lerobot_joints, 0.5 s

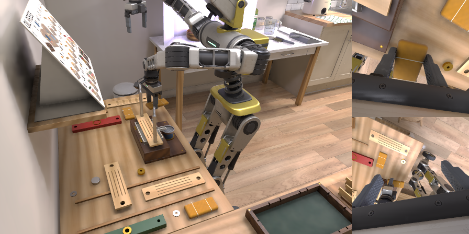R joints 151 66 -124 103 -63 108 -93, 360 -350 1192, 0 0 -100, -79 -61 0, 110. L joints 97 -4 -115 88 -81 64 -79, 370 -80 892, 0 0 -100, 22 -98 0, 52. Torso joints 438. Base. Camera 650 957 1539, -30 -77 -56, -94 35 2
{"right_j1.pos": 150.9, "right_j2.pos": 66.2, "right_j3.pos": -123.8, "right_j4.pos": 103.2, "right_j5.pos": -63.0, "right_j6.pos": 107.8, "right_j7.pos": -93.3, "right_grip.pos": 100, "left_j1.pos": 97.4, "left_j2.pos": -4.4, "left_j3.pos": -115.5, "left_j4.pos": 88.2, "left_j5.pos": -81.1, "left_j6.pos": 64.3, "left_j7.pos": -78.5, "left_grip.pos": 47, "t1.pos": 438.2, "forward.pos": 0.0, "left.pos": 0.0, "turn_left.pos": 0.0}

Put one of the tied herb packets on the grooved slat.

{"right_j1.pos": 150.9, "right_j2.pos": 66.2, "right_j3.pos": -123.8, "right_j4.pos": 103.3, "right_j5.pos": -63.1, "right_j6.pos": 107.7, "right_j7.pos": -93.3, "right_grip.pos": 100, "left_j1.pos": 106.0, "left_j2.pos": 8.2, "left_j3.pos": -115.7, "left_j4.pos": 104.6, "left_j5.pos": -79.3, "left_j6.pos": 64.0, "left_j7.pos": -53.7, "left_grip.pos": 43, "t1.pos": 438.6, "forward.pos": 0.0, "left.pos": 0.0, "turn_left.pos": 0.0}
